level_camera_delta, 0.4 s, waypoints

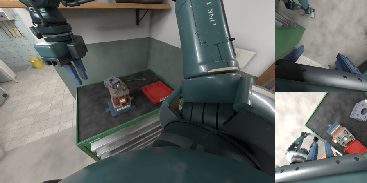R -196 178 266, 1 100 0, 18 0 98, 22. L -520 188 -157, 0 100 0, -70 0 -72, 110. Base. Head -46 42. Camera 462, 0 67 75, 100 0 0

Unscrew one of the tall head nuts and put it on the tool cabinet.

R527517526502599500500 L500499500 B499500500 E500500
